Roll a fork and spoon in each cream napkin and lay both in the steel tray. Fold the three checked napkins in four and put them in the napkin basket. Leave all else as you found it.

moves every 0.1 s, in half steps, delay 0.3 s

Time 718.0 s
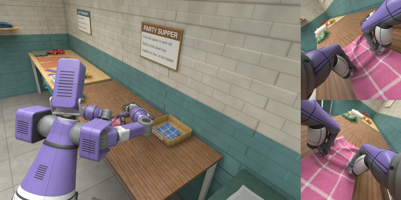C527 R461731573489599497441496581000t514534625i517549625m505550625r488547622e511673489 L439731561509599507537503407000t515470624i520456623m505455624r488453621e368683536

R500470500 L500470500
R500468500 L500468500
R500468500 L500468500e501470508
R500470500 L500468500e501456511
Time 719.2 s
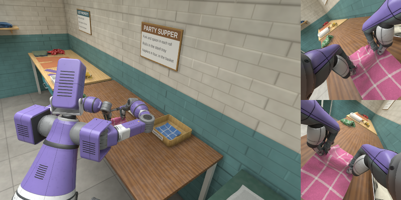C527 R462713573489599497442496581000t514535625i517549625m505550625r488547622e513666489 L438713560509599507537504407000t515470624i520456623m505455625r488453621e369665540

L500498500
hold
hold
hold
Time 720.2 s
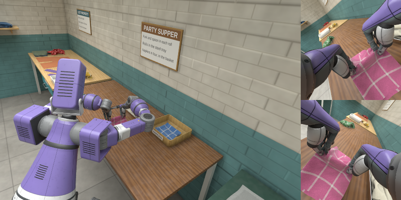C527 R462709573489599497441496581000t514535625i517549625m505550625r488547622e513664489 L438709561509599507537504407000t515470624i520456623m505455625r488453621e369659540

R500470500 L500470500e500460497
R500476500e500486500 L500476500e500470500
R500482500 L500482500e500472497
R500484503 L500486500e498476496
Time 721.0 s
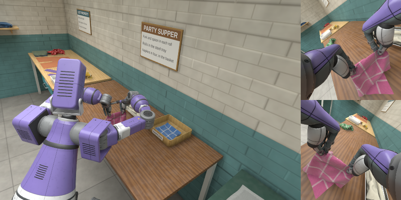C527 R462700573489599497442496581000t514535625i517549625m505550625r488547622e513659489 L438700561509599507537504407000t515470624i520456623m505455625r488453621e369646539

hold
hold
hold
hold
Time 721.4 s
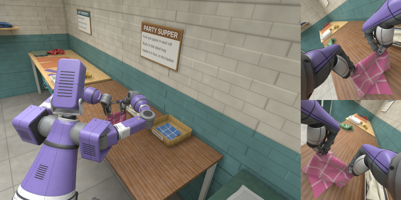C527 R462700573489599497441496581000t514535625i517549625m505550625r488547622e513659489 L438700561509599507537503407000t515470624i520456623m505455625r488453621e369646539

hold
L500508500t502481494i499508496m500504498r500499500
L500514500t501488497i500499500m499496500r499492501
L498518499t500499499i502484502m499485501r499484501
L498516499t501506501i502479503m500481501r500481501
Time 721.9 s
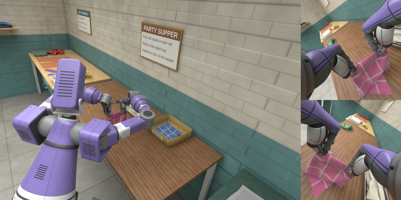C527 R462700573489599497441496581000t514535625i517549625m505550625r488547622e513659489 L438700561509599507537504407000t515470624i519456623m505455625r488453621e369646539

L497514497t500509501i502478501m500487500r501489500
L497512497i501488500m500489500r501492499
R500498500 L497510497m500494500
R498496499 L497510497
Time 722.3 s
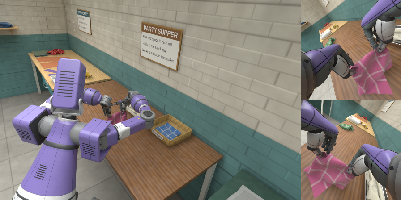C527 R462700573489599497441496581000t514535625i517549625m505550625r488547622e513659489 L438704560509599507537503407022t515473624i520435626m504437625r487434622e369648539

R497494497 L495508496
R497494497 L495506496
hold
hold
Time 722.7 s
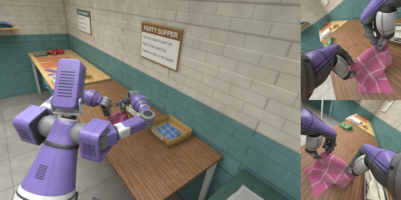C527 R461699573489599497441496581000t514535625i517549625m505550625r488547622e513659489 L437706560509599507537503407030t515476624i521431625m504431625r488430621e368649539

R500500500 L498500499
hold
hold
hold
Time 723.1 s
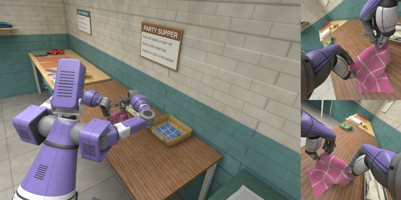C527 R461699573489599497441496581000t514535625i517549625m505550625r488547622e513659489 L437706559509599507537504407030t515476624i521431625m504431625r488430621e368650539

R500498500500502500500 L493494499500506500500
R498494499500504500500 L486486499501512498500
R497490497500506497500 L474476500503518497500
R495488496500506497500 L467472499503522497500
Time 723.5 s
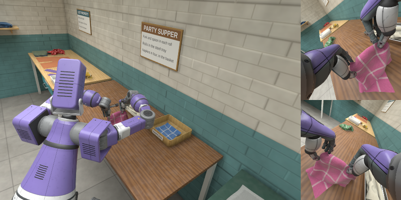C527 R461699573489599497442496581000t514535625i517549625m505550625r488547622e513659489 L436706559509599507536503407030t515476624i521431625m504431625r488430621e367649539

R492488494501506498500 L460470501501526498500
R492488494501508498500 L458472504501528498500
R489488491501508498500 L456476510501528498500e420484487
R488488490500508497500 L456484516501528498500
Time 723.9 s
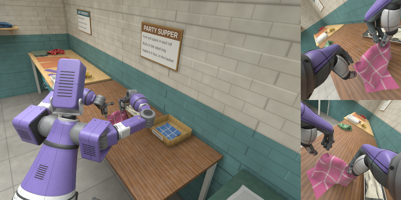C527 R460696572490599498445497584000t514535625i517549625m505550625r488547622e513657488 L430700559512599507521505402030t515476624i521431625m504431625r488430621e355647539

R486488489500510497500 L452488520500526500500
R482488488500510497500 L451492525500524503500
R476492485500510497500 L448494529500524503500
R473492483498510496500 L444494534500524503500
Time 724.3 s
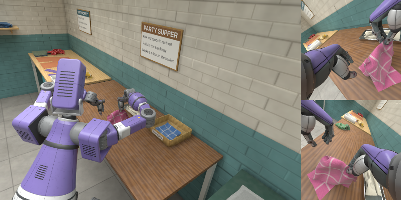C527 R458694570492600499451497587000t514535625i517549625m505550625r488547622e514654488 L421696562514599505501505400030t515476624i521431625m504431625r488430621e338645536

R468490482498510496500 L443494538500524503500e434506470
R467490481500510497500 L442496543500524503500e438504468
R465494479500510497500 L446496544500524503500e449506471
R464496478498510496500 L449498546500524503500e455510473
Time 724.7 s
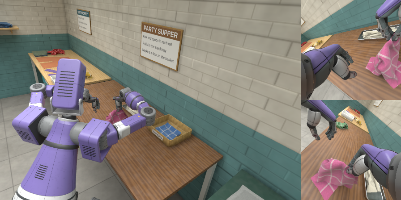C527 R452692567494600498458499591000t514535625i517549625m505550625r488547622e513652488 L409695569512599504483506402030t515476624i521431625m504431625r488430621e324647531

R462498477498508496500 L454500547502526504500e468506479
R459502474498508496500 L458502551502526504500e480506486
R455506473498510496500 L466502557503524505500
R450516469497510497500 L468510564503524505500
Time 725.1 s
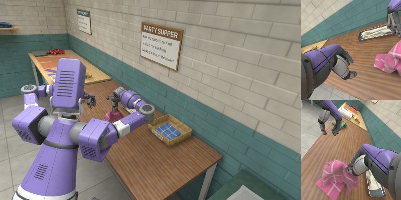C527 R445691562497600498464500593000t514535625i517549625m505550625r488547622e511649490 L398695578510599502466505406030t515476624i521431625m504431625r488430621e315648525

R447524467497508497500e478492521 L473514568503526505500
R447530467495508496500 L480516566503526505500
R448532468495510496500 L488516562506526505500
R452536471497508497500 L495516553506524505500
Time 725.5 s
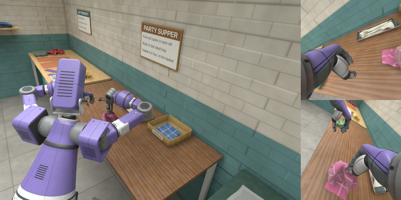C527 R435694556499600497470503595000t514535625i517549625m505550625r488547622e507647494 L392696591507600502449505414030t515476624i521431625m504431625r488430621e315650525

R454536470498506499500 L503514541503520505500
R460536473498506499500 L512510530500514503500
R463542475498504499500 L515508525502510501500
R465548479498504499500e468516523 L517508524502508501500
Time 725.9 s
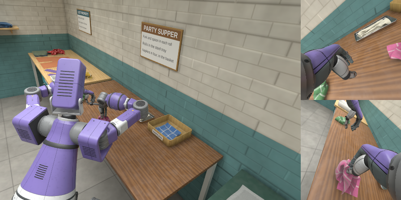C527 R424701549501600495476505597000t514535625i517549625m505550625r488547622e501648500 L390699603504600503435505424030t515476624i521431625m504431625r488430621e321653529

R467550481498504499500 L519506524500506500500
R468552482 L522504523500506500500
R474552484500504500500 L521504522
R480546486 L517506517501504498500
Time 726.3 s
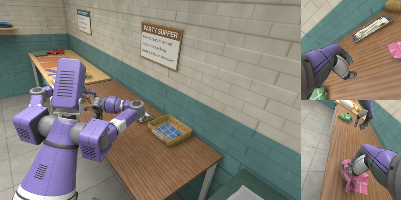C527 R417711545501600493479507598000t514535625i517549625m505550625r488547622e495652504 L394701608504600503430505428030t515476624i521431625m504431625r488430621e327655533

R485536490499502502500 L514502511501504498500
R489526494 L511500509
R495514496
L502502501
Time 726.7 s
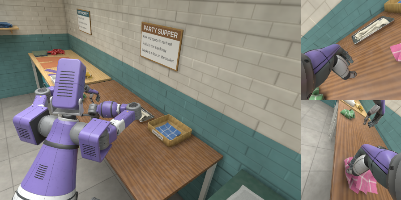C527 R412720542501600493481507598000t514535625i517549625m505550625r488547622e491658507 L398702612504600503428505431030t515476624i521431625m504431625r488430621e333656535

hold
hold
hold
hold
hold
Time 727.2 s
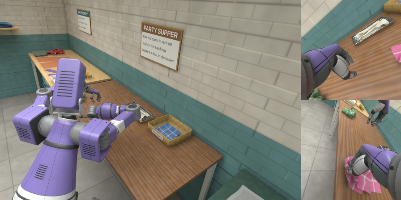C527 R412722541501600493481507598000t514535625i517549625m505550625r488547622e490660507 L398702612504600503428505431030t515476624i521431625m504431625r488430621e334656536

Rt503522492i502488496m499496498r499502500
R502502501t502509496i503500499m499506499r499511501
R502504501t501494499i504515501m499515501r499520500
R502504501t501488500i502519501m500519501r500520500
R502504501t500486500i502517500m500514500r501512499
Rt500492501i501510500r501506500
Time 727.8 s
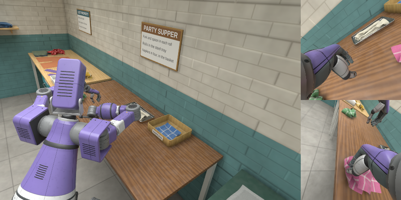C527 R412722541501600493481507598003t515536624i520552625m504556625r487558622e490660507 L398702612504600503428505431030t515476624i521431625m504431625r488430621e334656536

R502502501t500498500m500502500
R502502501r500501500
R502504501
hold
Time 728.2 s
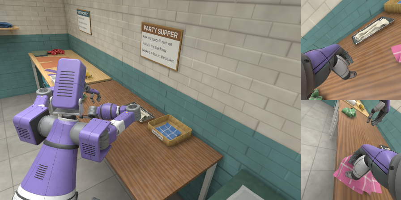C527 R412723542501600493481507598032t515523625i521570626m504570625r488571622e490660507 L398702612504600503428505431030t515476624i521431625m504431625r488430621e334656536

hold
hold
R500488500e500486500 L503500500t500501500i500499500m500498500r500498500
R503474500501502498500e500476500 L506500499
R504460501501504498500e504472498 L511500496500502500500i500499500r500499500
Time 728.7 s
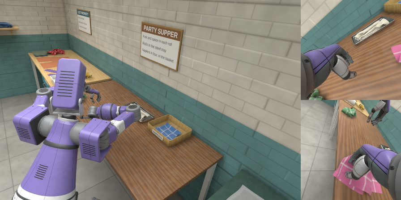C527 R412723542501600493481507598032t515523624i521571626m504570625r488571622e491661507 L398702612504600503428505431030t515476624i521431625m504431625r488430621e334656536

R510452500503508500500e503472497 L516500493500504500500
R522450502504518501500e512470492 L526502487502508501500e511494506
R534450502506528502500 L537504484502510501500
R545460505506532502500 L542504480500512500500
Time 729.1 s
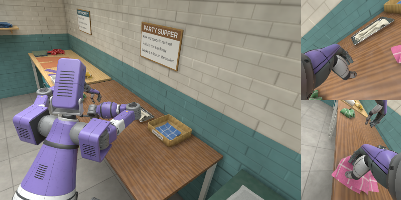C527 R413717542501600493484507598032t515523624i521571626m504570625r488571622e491655507 L400702612504600503427505432032t515477624i521430625m504429625r488429621e334656536

R547476505504532501500 L541508479499512502500
R546488507504532501500 L538508479499510502500
R545496505503532500500 L536506481498510499500
R547502505503532500500 L535506479497510497500
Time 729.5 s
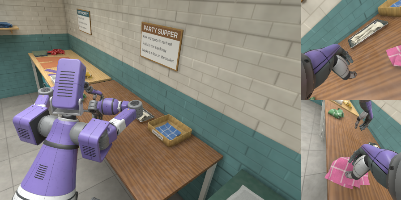C527 R421708543499600498503503600032t515523624i521571626m504570625r488571622e495651504 L407703608504600503422505437032t515477624i521430625m504429625r488429621e338656537

R547502505503532500500e513498490 L532508480497510500500
R547502505503532500500e513498490 L532510477497510500500
R546502507501532498500e512496492 L532510477498510499500
R546504507501534498500 L532512477498510499500
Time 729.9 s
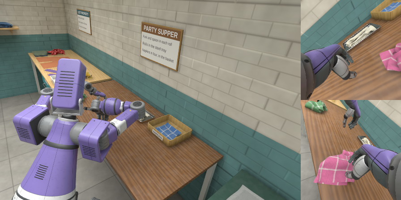C527 R430708544498600500526500597032t515523624i521571626m504570625r488571622e499651502 L415704604504600502418505443032t515477624i521430625m504429625r488429621e341657538

R545502508503534500500 L533512475497510500500
R541504507502532501500 L533514473497510500500
R541504507502532501500 L534514468497510500500
R538510508501532498500 L536516465498510499500
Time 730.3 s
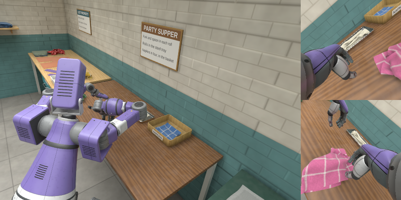C527 R440708545498600502548499587032t515523624i521571626m504570625r488571622e501652500 L421707599504600500414504449032t515477624i521430625m504429625r488429621e343658538

R539516509501532498500 L541518459498510499500e515500504
R538522508502532501500 L543522457497510500500
R535528508502532501500e499512502 L540524458499510502500
R526534506500532500500e491512508 L535532464499510502500
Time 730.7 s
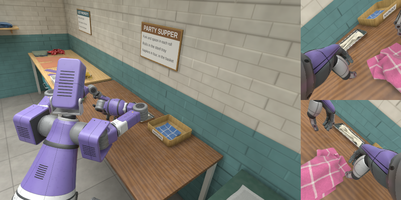C527 R448709547499600504568498574032t515523624i521571626m504570625r488571622e502654499 L429710592505600498411503455032t515477624i521430625m504429625r488429621e346659539

R518536507500530500500e490508510 L527536470497508500500
R511540506500520500500e487506510 L516540480497506500500
R503542505e492506506 L510540488
R499536504e492512506 L505536494
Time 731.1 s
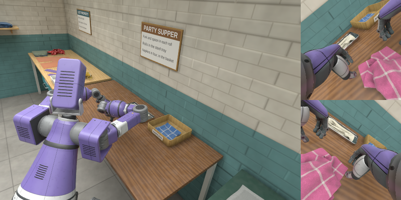C527 R455716548499600504583498556032t515523624i521571626m504570625r488571622e501657500 L437716584503600497408502462032t515477624i521430625m504429625r488429621e349662540

R497528503e497512503 L501530496
R499516502 L500516497
hold
hold
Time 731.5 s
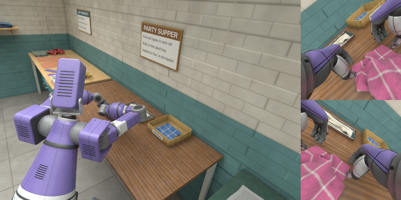C527 R456724550499600505586498551032t515523624i521571626m504570625r488571622e499659502 L439724581503600496407501464032t515477624i521430625m504429625r488429621e351665540

hold
hold
R499506502502500501500 L499508502
R500514503 L497514503501498498500
R500518503 L499520502
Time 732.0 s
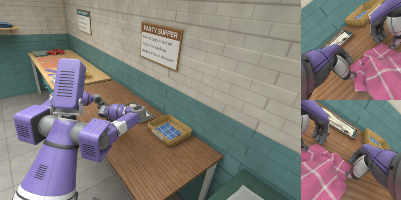C527 R456725550499600505586498551032t515523624i521571626m504570625r488571622e499659502 L439725581503600496407501464032t515477624i521430625m504429625r488429621e351666539

R499518502 L499520502
R500518500 L500518500
R501518498 L500516500
L500512500
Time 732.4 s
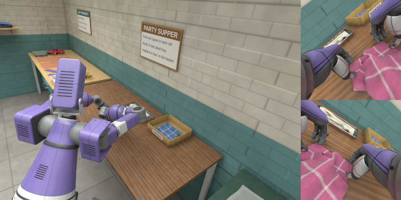C527 R456728550499600505586498551032t515523624i521571626m504570625r488571622e499661502 L438728581504600496407502463032t515477624i521430625m504429625r488429621e350668539

R500504500
hold
hold
hold
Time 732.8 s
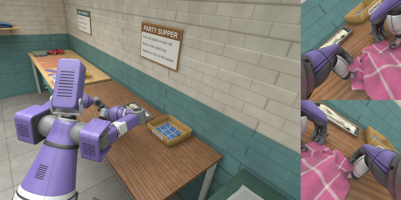C527 R456731550499600505586498551032t515523624i521571626m504570625r488571622e499662502 L438731581504600496407502463032t515477624i521430625m504429625r488429621e351669539

R500502500 L500502500
R500506500 L500504500
R500508500 L500506500
R500506500 L500508500
R500508500
R500508500500500500500
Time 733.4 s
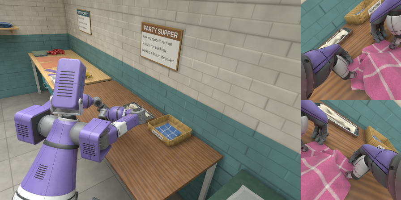C527 R456731550499600506586498551032t515523624i521571626m504570625r488571622e499663502 L438731581504600496407502463032t515477624i521430625m504429625r488429621e351669539

hold
Rm500501500
Rt500502500i500496500m500497500r500497500 Lt500498500i500503500m500503500r500503500
Rt500504500i500494500m500495500r500495500 Lt500496500i500505500m500505500r500505500
R502506501i500494500r500495500 Li500505500m500505500r500505500
Rt500504500i500494500m500495500r500495500 Lt500496500i500505500m500505500r500505500
R502508501t500504500i500494500m500495500r500495500 Lt500496500i500505500m500505500r500505500
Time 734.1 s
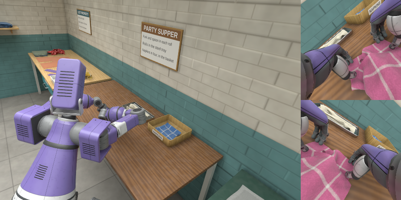C527 R456731550498600506586498551028t515524624i521567626m504568625r488568622e499663502 L438731581504600496407502463029t515476624i521432625m504432625r488431621e351669539

Rt500504500i500494500m500495500r500495500 Lt500496500i500505500m500505500r500505500
Rt501504500i500494499m500495500r500495500 Lt500496500i500505500m500505500r500505500
Rt501505500i500494499m500495500r500495500 Lt500496500i500505500m500505500r500505500
Rt501505500i500495500m500495500r500495500 Lt500495500i500506500m500505500r500505500
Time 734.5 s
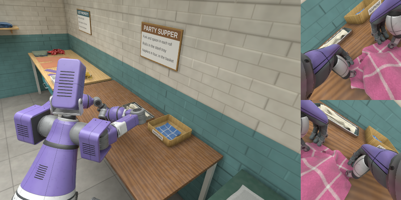C527 R456731550498600506586498551018t514528624i521560626m504561625r488562622e499663502 L438731581504600496407502463019t515473624i521439626m504438625r488438622e351669539

Rt500505500i500496500m500495500r500495500 Lt500495500i500506500m500505500r500505500
R503506500t500506500i500495500m500495500r500494500 Lt500495500i500506500m500505500r500505500
Rt500506500i500495500m500495500r500494500 Lt500495500i500506499m500505500r500505500
R501508498t500506500i500495499m500495500r500494500 Lt500495500i500507498m500505500r500505500
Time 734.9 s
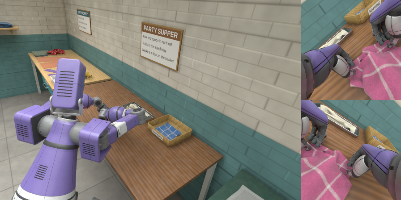C527 R456731550498600506586498551008t515532625i521553625m504555625r488555622e499663502 L438731581504600496407502463008t515468624i521445626m504444625r488444622e351669539

Rt500507500m500495500 Lt500494500m500505500r500505500
Rt500504499i499497499m500499500 Lt500497499i499502499m500501499r500504500
Rt501513496i499492497m501496498 Lt501487496i499507497m500504498
R501508498t502521492i498488495m501494497 Lt502479493i498512495m501506497
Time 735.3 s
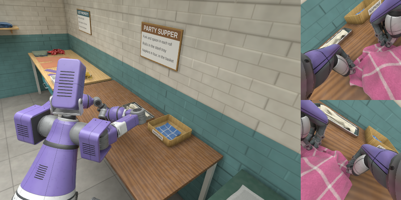C527 R456731550499600506586498551000t515535625i522549625m504550626r487548622e499663502 L439731581504600496407503463002t515466625i522449626m504449626r488450622e351669539

Rt503526490i498485494m501492497 Lt503476491i498514494m501507497
hold
Lt503478491
Rm500494496
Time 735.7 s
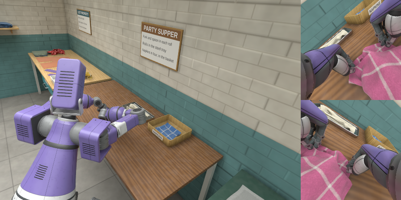C527 R456731550499600506586498551000t514536625i520549625m505549625r487547622e499663502 L439731581504600496407502463000t514463624i519450625m504452625r488453622e351669539

R500508500t504526490
hold
hold
hold
L500510500
hold
hold
L499508502
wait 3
R501500498 L500500500
R501492498 L500492500
R502478501 L499480502499500502500
R500466500498498499500 L499468502
